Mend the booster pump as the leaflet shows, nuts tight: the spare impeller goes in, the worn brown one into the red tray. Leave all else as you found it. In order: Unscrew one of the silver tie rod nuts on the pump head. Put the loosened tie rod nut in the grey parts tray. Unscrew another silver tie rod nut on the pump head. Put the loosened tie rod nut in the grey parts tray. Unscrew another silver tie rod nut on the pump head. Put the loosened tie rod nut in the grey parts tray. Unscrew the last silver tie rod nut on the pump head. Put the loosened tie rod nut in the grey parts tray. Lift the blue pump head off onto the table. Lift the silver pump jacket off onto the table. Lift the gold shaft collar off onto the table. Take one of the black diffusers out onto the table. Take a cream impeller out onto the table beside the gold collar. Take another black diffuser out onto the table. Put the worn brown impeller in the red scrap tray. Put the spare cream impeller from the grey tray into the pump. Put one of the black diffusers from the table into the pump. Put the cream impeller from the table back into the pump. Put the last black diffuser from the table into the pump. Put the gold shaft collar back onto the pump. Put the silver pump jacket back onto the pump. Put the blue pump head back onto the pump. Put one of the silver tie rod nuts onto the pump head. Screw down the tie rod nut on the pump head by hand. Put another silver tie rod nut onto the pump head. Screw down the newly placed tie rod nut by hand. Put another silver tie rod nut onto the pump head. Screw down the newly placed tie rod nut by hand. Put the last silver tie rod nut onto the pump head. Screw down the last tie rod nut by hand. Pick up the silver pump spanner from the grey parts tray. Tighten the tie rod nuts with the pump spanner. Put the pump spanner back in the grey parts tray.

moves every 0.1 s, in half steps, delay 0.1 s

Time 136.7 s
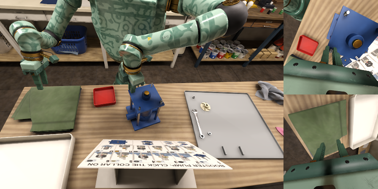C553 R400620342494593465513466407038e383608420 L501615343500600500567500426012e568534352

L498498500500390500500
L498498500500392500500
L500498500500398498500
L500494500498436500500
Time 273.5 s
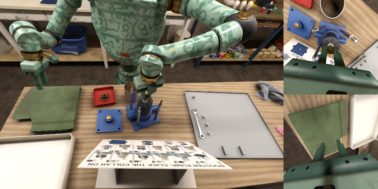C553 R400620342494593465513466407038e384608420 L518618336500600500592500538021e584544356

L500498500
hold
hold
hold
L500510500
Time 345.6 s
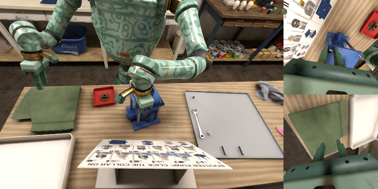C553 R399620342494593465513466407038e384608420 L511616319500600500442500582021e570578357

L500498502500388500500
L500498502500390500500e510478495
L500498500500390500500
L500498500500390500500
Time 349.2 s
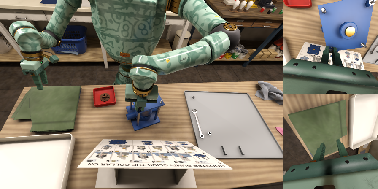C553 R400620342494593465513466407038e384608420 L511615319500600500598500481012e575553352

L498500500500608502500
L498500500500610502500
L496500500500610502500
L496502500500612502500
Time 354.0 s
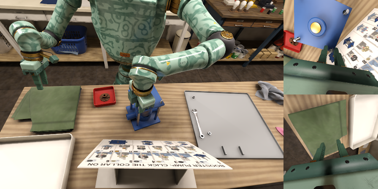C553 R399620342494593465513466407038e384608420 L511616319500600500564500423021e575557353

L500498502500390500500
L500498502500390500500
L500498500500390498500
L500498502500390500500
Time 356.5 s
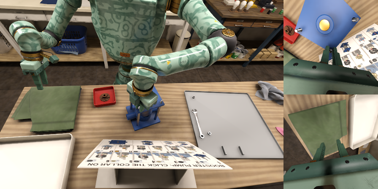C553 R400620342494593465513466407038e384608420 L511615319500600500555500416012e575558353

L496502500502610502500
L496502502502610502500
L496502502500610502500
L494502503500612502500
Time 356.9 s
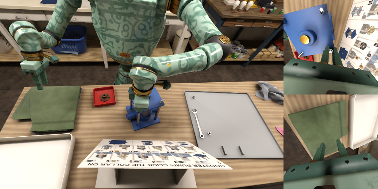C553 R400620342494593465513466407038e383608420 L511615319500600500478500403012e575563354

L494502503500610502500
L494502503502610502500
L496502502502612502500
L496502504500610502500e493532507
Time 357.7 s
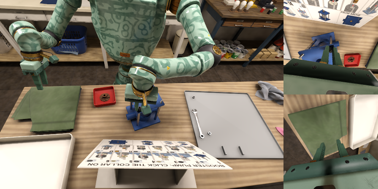C553 R400620342494593465513466407038e383608420 L511615318500600499403500526012e572574356

L498502504502612502500e487532507
L498502504502610502500
L498502502500610502500
L498502502500586502500
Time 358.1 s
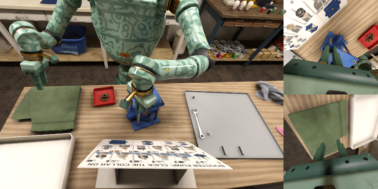C553 R399620342494593465513466407038e383608420 L511615319500600500452500588012e569579357

L498502502500544500500
hold
hold
L500502502500498500514
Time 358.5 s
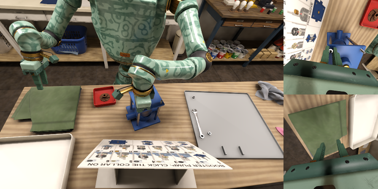C553 R400620342494593465513466407038e383608420 L511615319500600499480501598012e569580357

L500502502500498500509
hold
L500498500500500500500
L500498500500492500500
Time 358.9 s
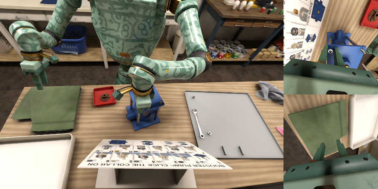C553 R399620342494593465513466407038e383608420 L511616319500600500480500598021e569581357

L500498500500456500500
L500500502500414500500e508484495
L500500502500394500500
L500498500500390500500
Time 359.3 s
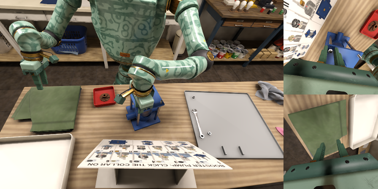C553 R399620342494593465513466407038e383608420 L511616319500600500442500581021e570577357

L500498500500390500500
L500498502500390500500
L500498502500390498500e508480495
L502498500500390498500
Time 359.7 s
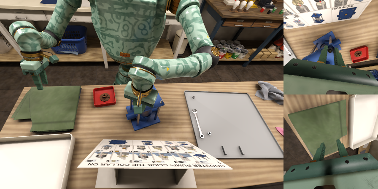C553 R399620342494593465513466407038e383608420 L511616319500600500401500514021e572572355

L500500500500392500500
L500498502500390500500
L500498502500390500500
L500498500500390498500
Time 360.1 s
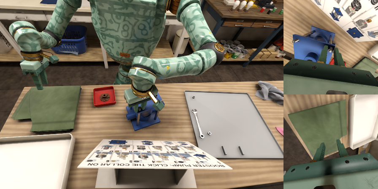C553 R400620342494593465513466407038e383608420 L511616319500600500421500438021e574567354

L500500500500390498500
L500498502500390500500
L502498502500390500500
L502498502500390500500e502482498
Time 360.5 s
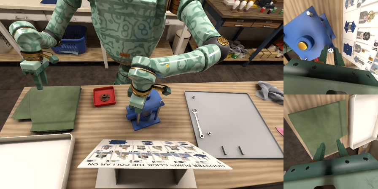C553 R399620342494593465513466407038e383608420 L511616319500600500490500401021e575561353

L500498502500390500500
L500500502500390500500
L500498500500392498500
L500498500500390500500
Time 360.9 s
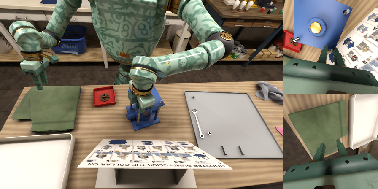C553 R399620342494593465513466407038e384608420 L511616319500600500565500424021e575557353

L500498500500390500500
L500498502500390500500
L500498502500390500500
L500498502500390500500
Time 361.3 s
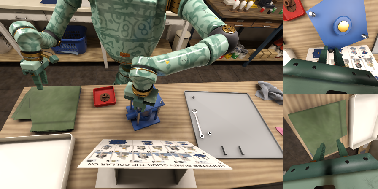C553 R400620342494593465513466407038e384608420 L511616319500600500600500493021e574551352

L500498502500390500500
L500498502500398500500
L500500500500436500500
L500500500500476500500
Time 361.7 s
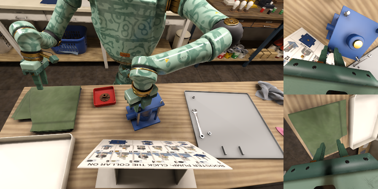C553 R399620342494593465513466407038e384608420 L511616319500600500578500563021e574546352

L500498502500496500500
L500498502500500500479
hold
hold
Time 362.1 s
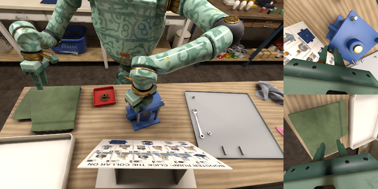C553 R399620342494593465513466407038e384608420 L511616319500600500574500567013e574546352

hold
L500500500500508500500
L500500500500544500500
L500500500500586500500
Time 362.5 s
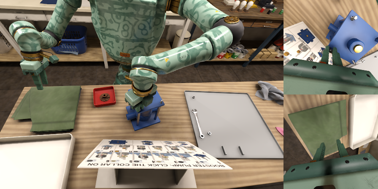C553 R399620342494593465513466407038e384608420 L511616319500600500578500562012e574547352

L500500500500606500500
L500500500500610500500
L500500500500610500500
L498500500500610500500
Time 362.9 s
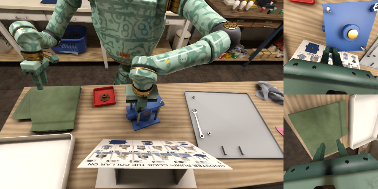C553 R400620342494593465513466407038e384608420 L511616319500600500600500492012e575552352

L498500500500612502500
L496500500500612502500
L496500500500610502500e498532502
L496500500500610502500
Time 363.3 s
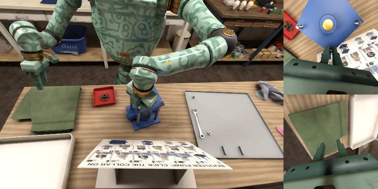C553 R400620342494593465513466407038e383608420 L511616319500600500563500422012e575558353

L496500500500610502500
L494500501500612502500
L494500501500612502500
L494500503500612502500
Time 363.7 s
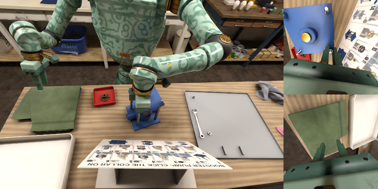C553 R400620342494593465513466407038e383608420 L511616319500600500488500401012e575563354

L494500503502610502500
L494502503502610502500
L494502503500610502500
L494502505500612502500e493532507
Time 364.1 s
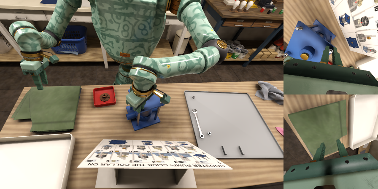C553 R400620342494593465513466407038e383608420 L511616318501600500420500440012e574567354

L494502505502612502500
L496502504502612502500
L496502504502612502500
L496502504502610502500
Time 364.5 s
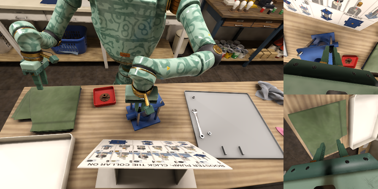C553 R399620342494593465513466407038e384608420 L511616318500600500401500517012e572573355

L496502504502610502500e487532507
L498502504500610502500
L498502504500612502500
L498502502500604502500
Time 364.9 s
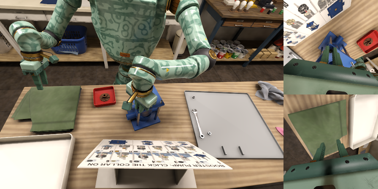C553 R399620342494593465513466407038e383608420 L511616318500600500443500582012e570579357

L498502502502566500500
hold
L500502502500504500500
hold
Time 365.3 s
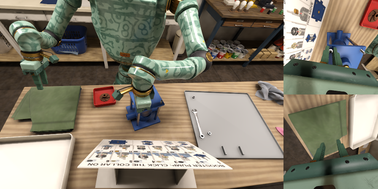C553 R400620342494593465513466407038e384608420 L511616319500600500479500598012e569580357

hold
L500502502500500500514
L500502502500500500509
hold
L500498500
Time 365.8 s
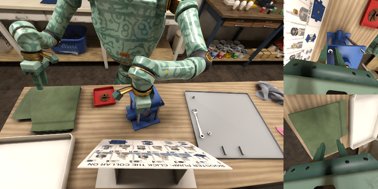C553 R399620342494593465513466407038e383608420 L511616319500600500480500598021e569580357

L500498500500492500500
L500498500500456500500e502494498
L500498500500414500500
L500500502500394500500
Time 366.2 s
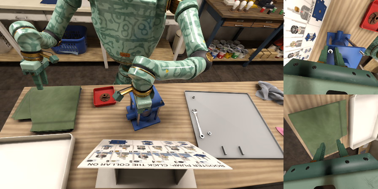C553 R399620342494593465513466407038e384608420 L511616319500600500459500591021e570579357

L500500502500390500500
L500498502500390500500
L502498500500390498500e508478495
L500498500500390498500
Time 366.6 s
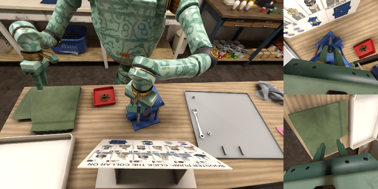C553 R399620342494593465513466407038e384608420 L511616319500600500403500524021e572573355

L500498502500390500500
L500498502498390500500
L502498502500390500500
L500498500500390500500
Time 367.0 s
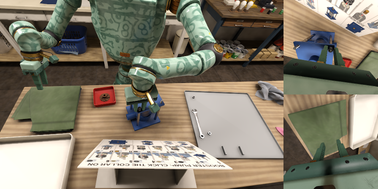C553 R399620342494593465513466407038e384608420 L511616319500600500410500456021e574568354

L500498500500390500500
L500500500500390498500
L500500502500390498500e502482496
L500498502500390500500
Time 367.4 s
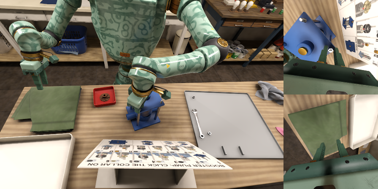C553 R400620342494593465513466407038e384608420 L511616319500600500470500405021e574563353

L500498502500390500500
L500498502500390500500
L500498502500390500500
L502498500500390500500
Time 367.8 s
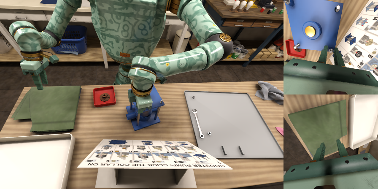C553 R399620342494593465513466407038e383608420 L511616319500600500547500412021e575558353

L500498500500390500500
L500498500500390500500
L500498502500390500500
L500500502500390500500
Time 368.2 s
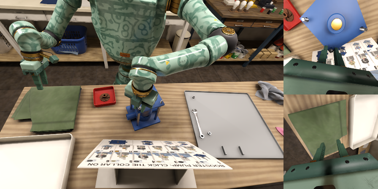C553 R399620342494593465513466407038e383609420 L511616319500600500596500474021e575552352

L500500502500390500500
L500498502500390500500
L500498502500398500500
L500498500500436500500
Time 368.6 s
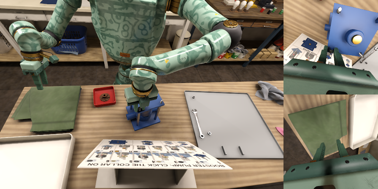C553 R399620342494593465513466407038e383609420 L511616319500600500586500551021e574547352

L502498500500474500500
hold
L500500502500500500479
L500500502500502500500
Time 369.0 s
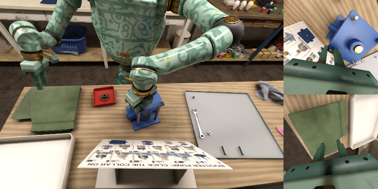C553 R399620342494593465513466407038e383609420 L511616319500600500574500567021e574546352

hold
hold
L500498502500508500500
L500500502500546500500
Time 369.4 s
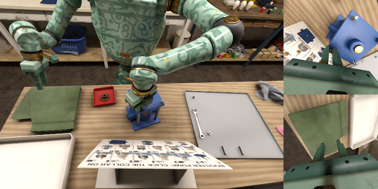C553 R399620342494593465513466407038e383609420 L511616319500600500575500566012e574546352

L500500502500588500500
L500500500500608500500
L500500500500612500500
L498500500500612500500e500534502
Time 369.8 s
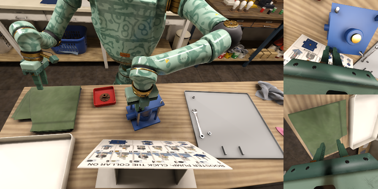C553 R400620342494593465513466407038e383609420 L511616319500600500600500510012e575551352

L498500500502614500500
L498500500502612500500
L498500500500614502500
L496500500500614502500
